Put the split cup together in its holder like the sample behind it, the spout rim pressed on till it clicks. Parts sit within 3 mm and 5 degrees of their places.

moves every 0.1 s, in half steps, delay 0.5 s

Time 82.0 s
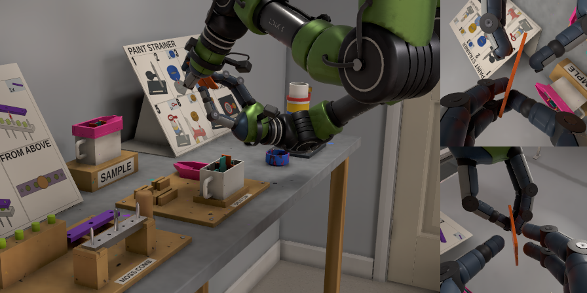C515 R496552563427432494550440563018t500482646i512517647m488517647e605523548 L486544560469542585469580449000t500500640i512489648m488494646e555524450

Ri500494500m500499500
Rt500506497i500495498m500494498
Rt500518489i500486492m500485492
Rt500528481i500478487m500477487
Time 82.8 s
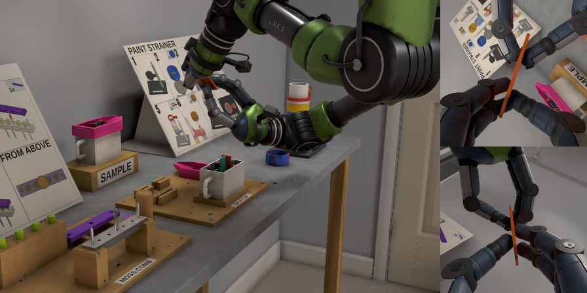C515 R496552563427432494550440563000t500492647i512508648m488509648e605523548 L486544560468542585469580449000t500500640i512489648m488494646e555524450

Lt500499500i500501500m500501500
Lt500502500i500499500m500499500
Lt500503500i500497500m500497500
Lt500503500i500497499m500497499
Lt500510502i500492499m500490500
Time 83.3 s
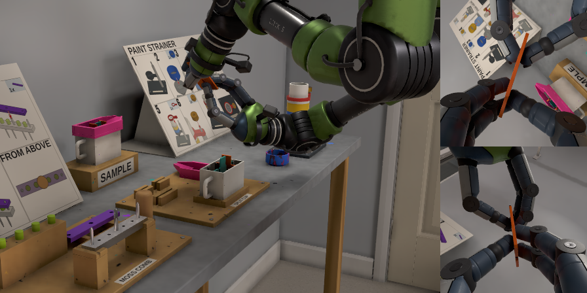C515 R495552563427432494550440563000t500494644i512508646m488508646e605523548 L486544560469542585469580449000t500500640i512489648m488494646e555524450

Lt500517504i500493499m500489500
Lt500516504i500495499
Lt500509503i500499499
hold
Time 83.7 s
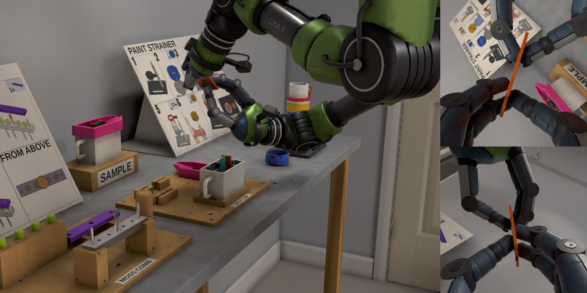C515 R496552563427432494550440563000t500494644i512508646m488508646e605523548 L486544560469542585469580449000t500503641i512487648m488492647e555524450

L502498498498502498500
L502496496496506498500
L500490494490516495500
L501488492484526493500
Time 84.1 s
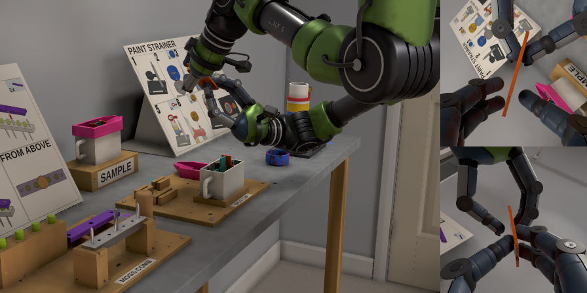C515 R496552563427432494550440563000t500494644i512508646m488508646e605523548 L486544560469542585469580449018t500517644i512480647m488483646e555524450

L499484490477536488500
L499482490475542488500
L499480490473544486500
L499482490473544488500
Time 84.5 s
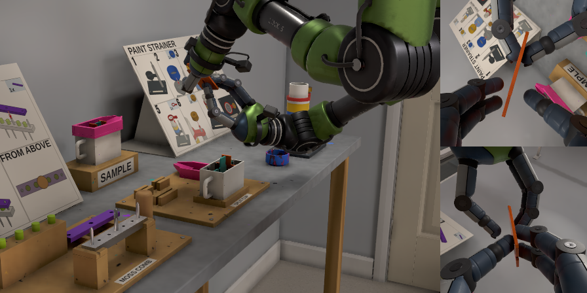C515 R496552563427432494550440563000t500494644i512508646m488508646e605523548 L486544560469543585469580448022t500520645i512481646m488481646e555524451

Rt500527482i500475486m500475486 L499482492475538488500
L501486492480530493500
L502490494488518493500
L502494496494510498500
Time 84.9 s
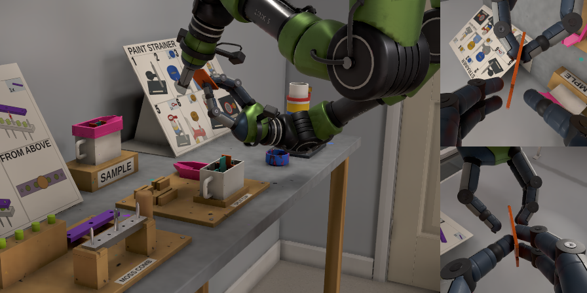C515 R496552563427432494550440563000t500494644i512508646m488508646e605523548 L486542558485553584465576446022t500520645i512481646m488481646e551524455

hold
hold
hold
hold
